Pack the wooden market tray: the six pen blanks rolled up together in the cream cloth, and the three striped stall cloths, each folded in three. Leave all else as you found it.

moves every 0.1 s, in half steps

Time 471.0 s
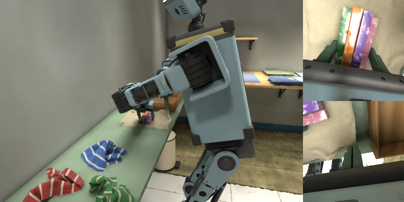C519 R521625580509600497527500596002e563541636 L486634560508595530597500474074e469571468

L504494511
L505498513
L504500511
L504500507
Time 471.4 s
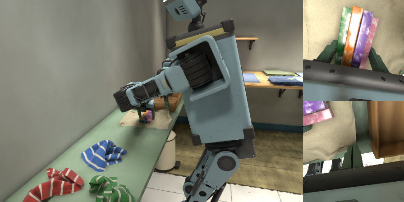C519 R521625580509600497527500596002e563541636 L487634563508595530597500474074e471571471

L501502504
hold
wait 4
L500500498500500500517
hold
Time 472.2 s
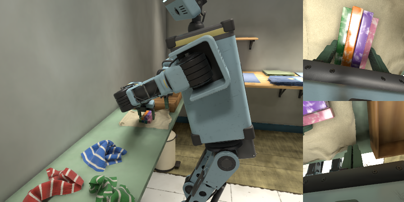C519 R521625580509600497527500596002e563541636 L487634563508595530597500474079e471571471

L500500500
hold
hold
hold
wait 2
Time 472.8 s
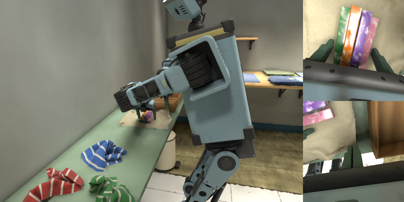C519 R521625580509600497527500596002e563541636 L487634563508595530597500474091e471571471

hold
L500478498
L499456494
L498438490
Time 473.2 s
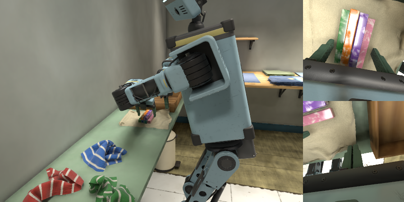C519 R521625580509600497527500596002e563541636 L487628562508595530597500474091e469569471

L499434486498496500500
L502450479494484499500
L505476474489472498500
L506490470487466499500
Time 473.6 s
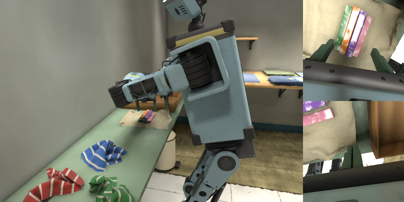C519 R521625580509600497527500596002e563541636 L488619557505596526599498489091e466565469

L506492470488466501500e493490497
L508492470488466501500
L508490470487466499500
L508490470487466499500
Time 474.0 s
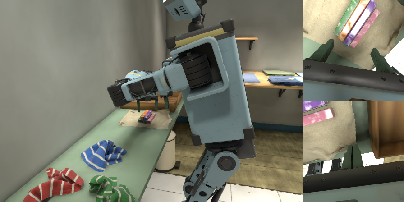C519 R521625580509600497527500596002e563541636 L489617551499598518599498516091e465564468

L507492468487466499500
L508492470487466499500
L510492471489466498500
L513496477491466498500
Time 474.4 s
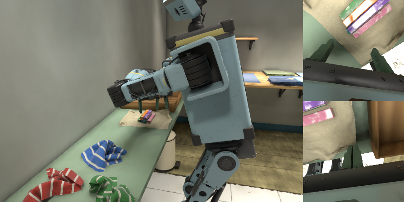C519 R521625580509600497527500596002e563541636 L492615544497600509591499541091e465564468

L516500480493466495500
L521504483495466495500
L521504485495466495500
L521504485495466495500e504510501
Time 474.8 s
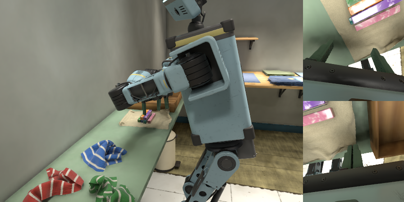C519 R521625580509600497527500596002e563541636 L496616540499600504577498564091e467568467

L521504485495464495500e504510499
L521504485495464495500
L521502485494466493500
L521504485496466493500
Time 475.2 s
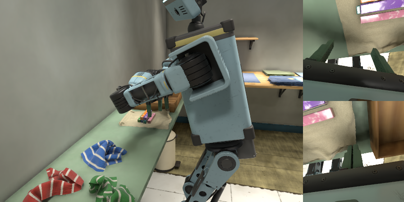C519 R521625580509600497527500596002e563541636 L501616537503600500557498582091e468571467

L521504485497464495500
L521504485495464495500
L519504486495466495500e501502496
L514502489495474497500e493490497
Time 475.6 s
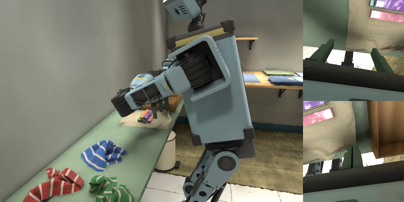C519 R521625580509600497527500596002e563541636 L505617534507600498533499594091e469574466

L510502492497482497500e494490499
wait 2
L500500500500500500500
hold
L502500500500500500460
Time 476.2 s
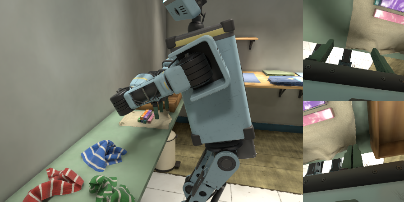C519 R521625580509600497527500596002e563541636 L506617533508600498527500596091e468573466

L508502498500500502460
L513506495501500504460
L519512494501500506460
L525514493501500506469
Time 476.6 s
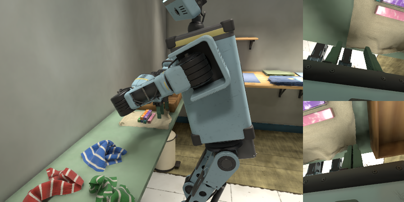C519 R521625580509600497527500596002e563541636 L509619532506600499527500596046e469574466

L527514492501500506500
L525514493504500507500
L522512495
L516508497501500504500
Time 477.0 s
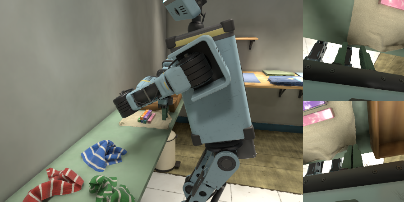C519 R521625580509600497527500596002e563541636 L514622531501600500527499596029e471576467

hold
L502502500
hold
hold
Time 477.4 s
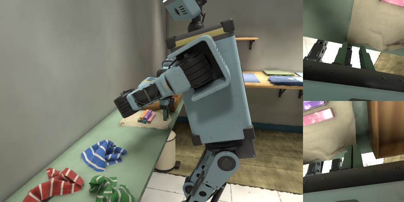C519 R521625580509600497527500596002e563541636 L515622531500600500527500596029e472576468

L500516500
L502530500
L503536497
L503536497
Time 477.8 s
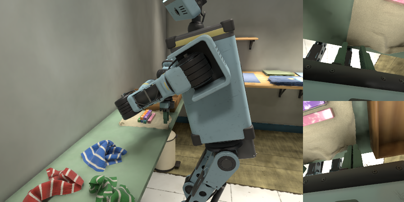C519 R521625580509600497527500596002e563541636 L516628531500600500527500596029e473579467

L502538500
L502534500
L502520500
hold
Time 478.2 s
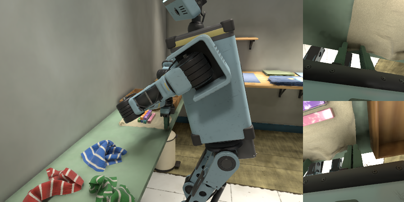C519 R521625580509600497527500596002e563541636 L516635530500600500527500596029e474581466

hold
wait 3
L500502500
L500504500
L500506500
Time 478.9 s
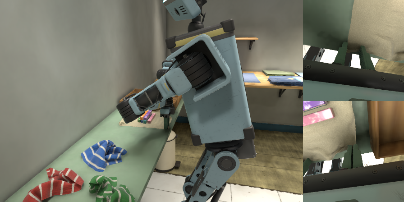C519 R521625580509600497527500596002e563541636 L516635530500600500527500596029e474582466

L500506500
L502504500
L502504500
hold
L500502500
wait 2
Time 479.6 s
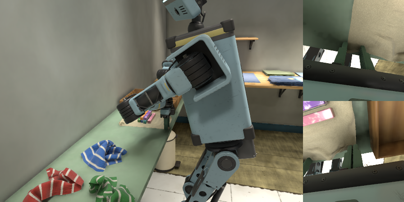C519 R521625580509600497527500596002e563541636 L516636530500600500527500596029e474582465

L500502500500500500490
L500504500500500500490
L500504500500500500490
L500504500500500500490
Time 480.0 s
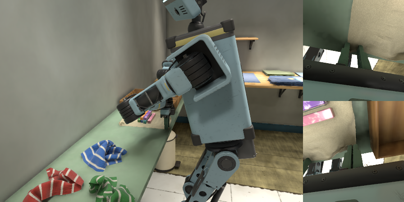C519 R521625580509600497527500596002e563541636 L516636531500600501527499596013e475582465

L500504498498500500493
L500506498498500500495
hold
L498504498
hold
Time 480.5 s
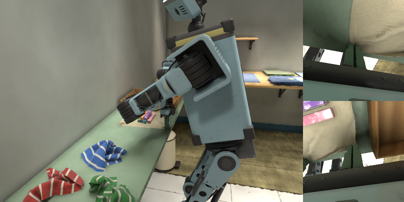C519 R521625580509600497527500596002e563541636 L516636531500600500527499596002e475582465

hold
hold
hold
hold
L500506500
hold
L500504498
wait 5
L500506500
hold
hold
L500504498
hold
hold
hold
hold
L500506500
hold
hold
L500504498
hold
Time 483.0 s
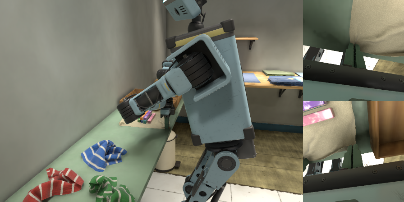C519 R521625580509600497527500596002e563541636 L516636530500600500527500596002e475582465

hold
hold
hold
L498506500
hold
L500504498
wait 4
L500506500
hold
hold
L500504498
hold
hold
hold
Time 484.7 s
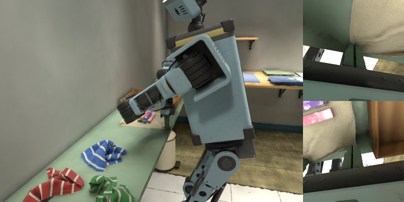C519 R521625580509600497527500596002e563541636 L516636531500600500527500596002e475582465

hold
L498506500
hold
L500504498
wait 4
L500506500
hold
hold
R496492501500500502500 L494496501
R492484502501500504500 L490484502
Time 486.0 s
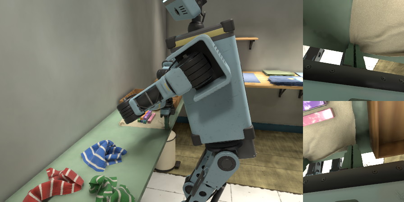C519 R521625580508600498527500596002e563541636 L516636531500600500527500596002e474582465

R486478503501500506500 L487470505
R480474504501500506500 L485460505500502500500
R477474507503500503500 L483460508
R473476508503500503500 L479462508
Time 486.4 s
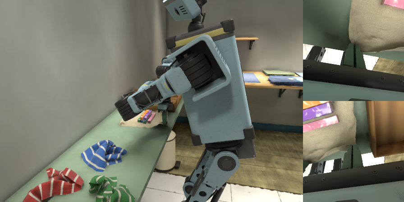C519 R517619581504600499528500596002e563539636 L513628532500600500528500596002e472579466

R469478507501500504500 L473466510498500500500
R469482509501500504500 L469470509
R469486509501500504500 L466472511
R469488509501500504500 L464474512
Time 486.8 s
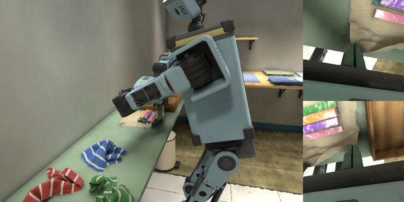C519 R510615583501600499528500596002e561538636 L506621534500600500528500596002e470574467

R467492507 L464476512
R465498507 L461478510e485476499
R465502509 L461484510500500498500
R465502509 L460490513499500494500
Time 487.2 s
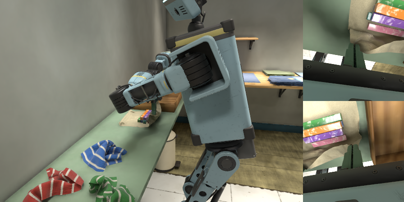C519 R502614585500600500528500596002e557538635 L498616536501600499528500596002e467570466

R467504509e474494495 L460494513498500492500
R469510509 L460498513498500490500
R469514509 L458500513498500490500
R469518507 L458502513496500491500
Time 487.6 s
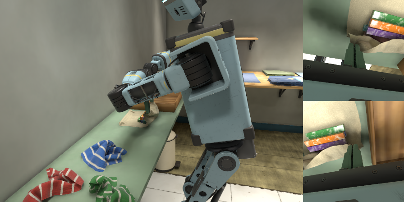C519 R495616587501600500528500596002e551537634 L489615539508600498528500596002e466568466

R471520506 L462508512496500491500
R471520506 L466514511498500488500
R473522508 L468520511497500484500
R477524507 L466522511495500485500
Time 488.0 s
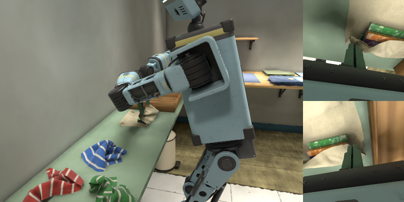C519 R489621589501600500528500596002e546539633 L480618542518598495528500596002e467568468

R482528504 L470526511496500489500
R486532503 L473530510498500492500
R488534502 L479534508499500494500
R488534501 L483536508
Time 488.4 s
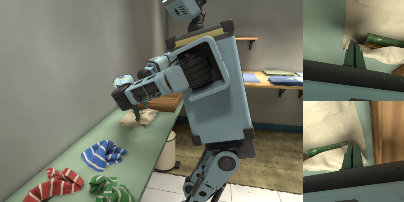C519 R485628589501600500527500596002e542542631 L475624544525596492528500596002e469569472

R490526502 L487532505
R496518501e491500496 L493524504
R498508500 L496512501
hold
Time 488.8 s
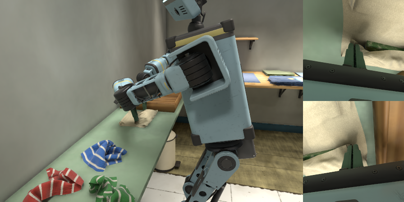C519 R484632590500600500527500596002e540543630 L473630545525596492529500596002e471570473

hold
hold
R498504500500500500528 L498502500500500500528
R498506502 L496504501
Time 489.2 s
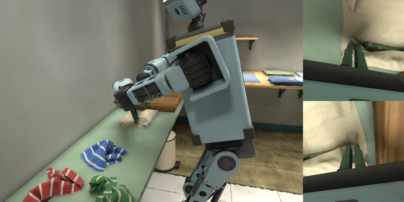C519 R484632590500600500527500596015e540543630 L472630545525597492528500596014e471570473

R498506502 L494506499
R498506502 L496506499
hold
L500502500
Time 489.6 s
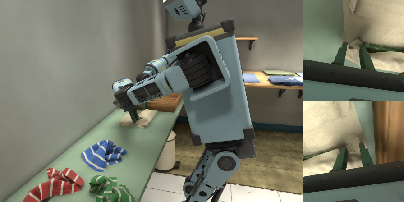C519 R484633590500600500527500596030e540544630 L472631545525597492529500596030e472570473

R500500500
hold
hold
hold
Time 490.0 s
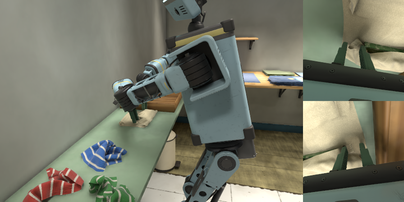C519 R484633590500600500527500596030e540544630 L471631545525597492528500596030e472570473

hold
R496488501 L492492502501500506500
R491474504 L482482504502500510500
R479464507 L472472504505500515500
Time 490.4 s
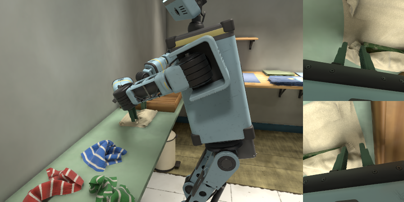C519 R482629591500600500527500596030e540543630 L469628545520598494528500596030e471569473

R471464508 L464468504507500521500e479474488
R461466508 L458470505507500523500e479472488
R455474510 L454472506507500523500
R451484508 L452480506506498517500
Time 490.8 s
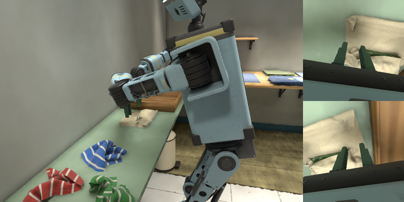C519 R473623593500600500528500596030e536540629 L459622546503600499528500596030e466564470

R449490509 L454486506502500510500
R459496507 L462494506501500504500
R472498504 L477498505
R486500501 L488500501
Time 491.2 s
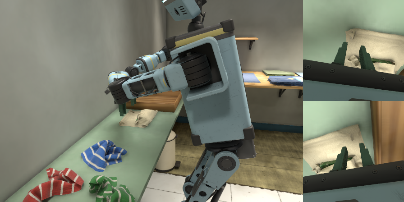C519 R465622594501600500527500596030e530540626 L452621547500600500528500596030e466562471

hold
hold
hold
R498518500 L500520500
R494538499e488510490 L498538498
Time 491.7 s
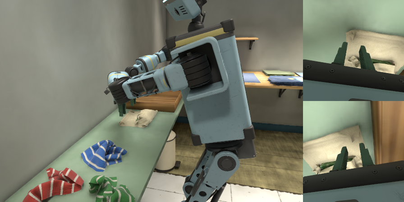C519 R465623594500600500527500596030e530541625 L452622547500600500528500596030e467562472

R493546497 L496546499
R493542495 L494542499
R495544497 L500546498
R493538497 L498540500
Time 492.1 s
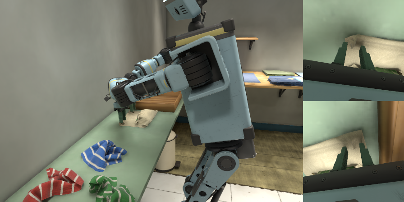C519 R463633594500600500527500596030e526545623 L451632547500600500528500596030e469566473

R496522499 L498524500
R498508500
hold
hold
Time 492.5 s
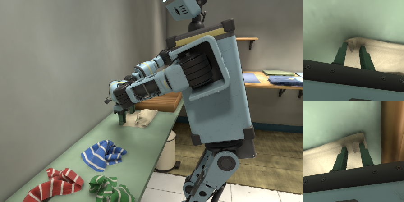C519 R463636593500600500527500596030e525547622 L451635547500600500528500596030e470568473

R502500500500500500490 L500500500500500500490
R502500500500500500490 L500500500500500500490
R500500500500500500490 L500500500500500500490
R500500500500500500490 L500500500500500500490
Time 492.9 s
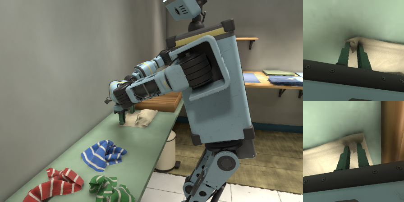C519 R463636594500600500527500596012e526547622 L451635547500600500528500596013e470568473

R500500500500500500491 L500500500500500500490
R500500500500500500495 L500500500500500500495
L500500500500500500495
hold
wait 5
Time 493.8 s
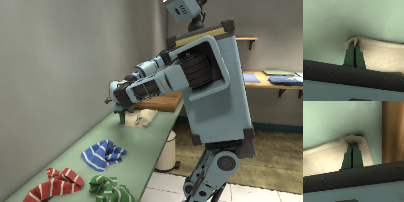C519 R463636593500600500527500596002e526547622 L451635547500600500528500596002e470568473

hold
hold
hold
hold
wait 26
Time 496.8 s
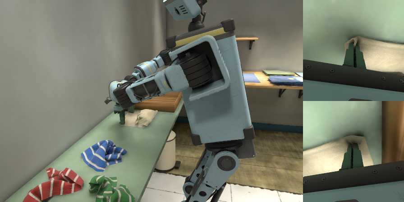C519 R463636593500600500527500596002e526547622 L451635547500600500528500596002e470568473

hold
hold
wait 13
R500488502 L500488500
R502474500 L500474500
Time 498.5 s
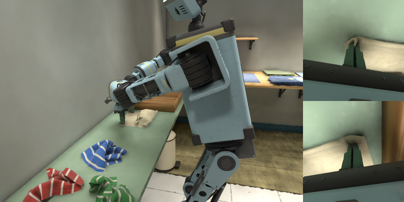C519 R463635593500600500527500596002e526547622 L451634547500600500528500596002e470567473

R502460500 L500462502
R504454499 L503456503e485476497
R507452496e508472510 L507452503
R511452496e510470510 L510452500
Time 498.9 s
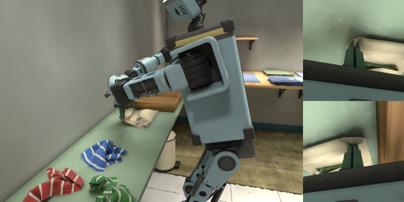C519 R464626593500600500527500596002e528542624 L452625547500600500528500596002e467563472

R516450497 L514450499
R520454498 L518454496
R523458495 L520456496
R527460494 L523458495
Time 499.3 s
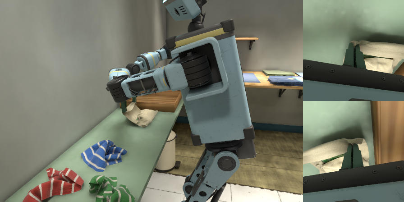C519 R468615592500600500527500596002e532537627 L456614547500600500528500596002e465559470

R533466493 L531464493
R539472492 L537470492
R543478491 L541476491
R545482490 L543482489
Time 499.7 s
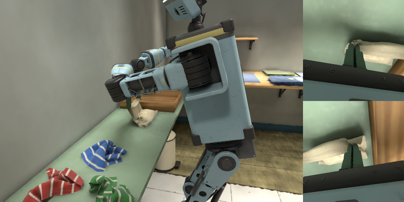C519 R476609590500600500528500596002e539535630 L463607545500600500528500596002e463558468

R545492488 L545492488
R547500488e528494508 L547500488e499504494
R549506490 L548506488
R549508490 L547510488
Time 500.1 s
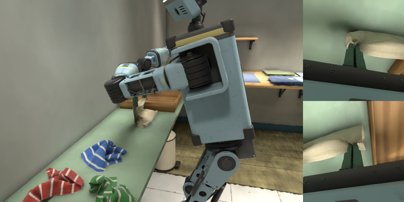C519 R487608587500600500528500596002e546534633 L474607543500600500528500596002e463560467

R547514488 L547516488
R545516488 L545518488
R543522489 L541524489
R538528488 L539528490
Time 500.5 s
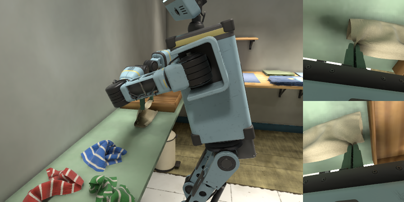C519 R497612584500600500527500596002e552536634 L483611540500600500528500596002e464564466

R536532488 L537532490
R537534490 L535534491
R533536491 L531536491
R529540492 L529540494
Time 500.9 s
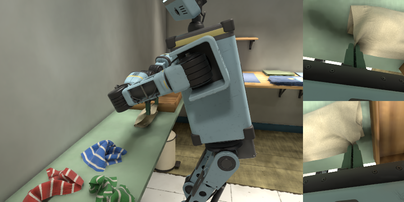C519 R505619582500600500527500596002e555539635 L491619538500600499528501596002e467569466

R525544493e500512500 L525542495
R521544493 L523544495e507518496
R519544494 L519546494
R517544494 L515544495
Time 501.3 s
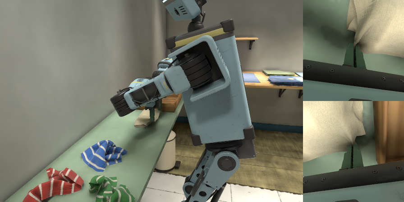C519 R510629581500600500527500596002e555543634 L496628537500600499528501596002e469574465

R511536496 L510536498
R506526499 L506526499
R502512500 L502512500
R502504500
